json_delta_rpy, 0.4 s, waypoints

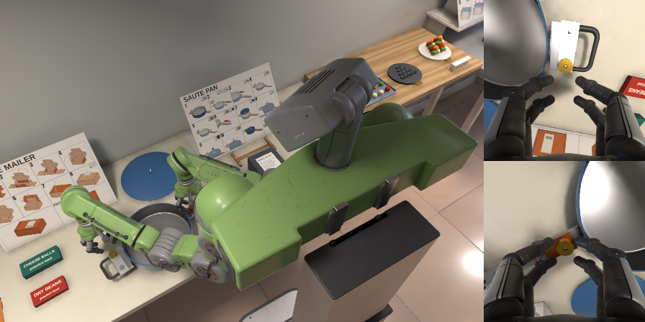R 487 178 887, -1 0 -100, 25 97 -1, 32, tips 18 -24 146, 18 24 146, -18 23 147, -18 -21 146. L 476 505 918, 0 0 -100, -29 96 0, 32, tips 18 24 146, 18 -24 146, -18 -24 146, -18 24 146. Base. Camera -283 346 2041, 57 -28 -77, -48 -88 -3

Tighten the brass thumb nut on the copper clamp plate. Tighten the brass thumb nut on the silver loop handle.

{"right": {"position": {"x": -1.6, "y": 0.2, "z": 0.0}, "rotation": {"roll": -0.1, "pitch": -0.1, "yaw": 0.6}, "thumb": {"thumb_x": 0.0, "thumb_y": 0.2, "thumb_z": 0.0}, "index": {"index_x": 0.0, "index_y": 0.4, "index_z": 0.1}, "middle": {"middle_x": 0.0, "middle_y": 0.4, "middle_z": 0.4}, "ring": {"ring_x": 0.0, "ring_y": -3.0, "ring_z": 0.0}}, "left": {"position": {"x": -1.3, "y": 0.3, "z": 0.6}, "rotation": {"roll": 0.0, "pitch": -0.1, "yaw": 0.0}, "grip": 0.26, "thumb": {"thumb_x": -0.1, "thumb_y": 0.2, "thumb_z": -0.1}, "index": {"index_x": 0.0, "index_y": -0.3, "index_z": 0.1}, "middle": {"middle_x": 0.0, "middle_y": 0.5, "middle_z": 0.1}, "ring": {"ring_x": 0.0, "ring_y": -0.6, "ring_z": 0.1}}, "base": {"forward": -0.1, "left": -0.1, "turn_left": 0.0}}
